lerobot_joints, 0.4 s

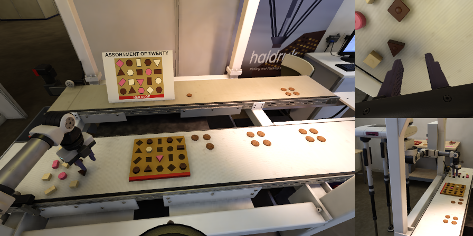R joints -92 86 89 103 94 92 110, 622 328 53, 0 0 -100, 86 -51 0, 36. Torso joints 611. Base. Head -4 42. Camera 253 -6 609, 74 -5 -67, -7 -100 0
{"j1.pos": -92.0, "j2.pos": 85.7, "j3.pos": 88.7, "j4.pos": 102.6, "j5.pos": 93.7, "j6.pos": 92.3, "j7.pos": 110.3, "grip.pos": 33, "t1.pos": 610.9, "forward.pos": 0.0, "left.pos": 0.0, "turn_left.pos": 0.0, "pan.pos": -3.9, "tilt.pos": 42.3}

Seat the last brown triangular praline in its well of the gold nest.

{"j1.pos": -93.9, "j2.pos": 85.1, "j3.pos": 89.7, "j4.pos": 100.0, "j5.pos": 94.4, "j6.pos": 91.2, "j7.pos": 112.7, "grip.pos": 33, "t1.pos": 610.9, "forward.pos": 0.1, "left.pos": 0.0, "turn_left.pos": 0.0, "pan.pos": -3.9, "tilt.pos": 42.5}
